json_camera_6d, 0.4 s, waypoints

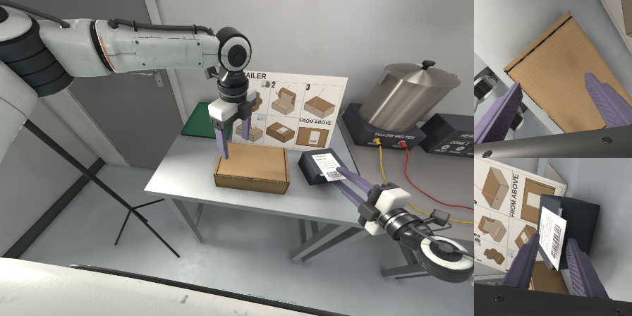R 333 60 512, -16 -47 87, 5 87 49, 40. L -5 -42 500, 2 63 78, 63 -61 48, 92. Base. Head 9 49. Camera 1371, 0 -66 -75
{"right": {"position": [0.333, 0.060, 0.512], "rotation": [0.985, -0.126, 0.118, 0.053, 0.872, 0.487], "gripper": 0.040}, "left": {"position": [-0.005, -0.042, 0.500], "rotation": [-0.778, -0.480, 0.405, 0.628, -0.614, 0.478], "gripper": 0.092}, "base": [0.000, 0.000, 0.000], "head": [0.150, 0.852]}

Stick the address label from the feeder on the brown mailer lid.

{"right": {"position": [0.333, 0.060, 0.511], "rotation": [0.985, -0.127, 0.118, 0.054, 0.872, 0.487], "gripper": 0.000}, "left": {"position": [-0.005, -0.042, 0.500], "rotation": [-0.778, -0.480, 0.405, 0.628, -0.614, 0.478], "gripper": 0.046}, "base": [0.000, 0.000, 0.000], "head": [0.150, 0.851]}
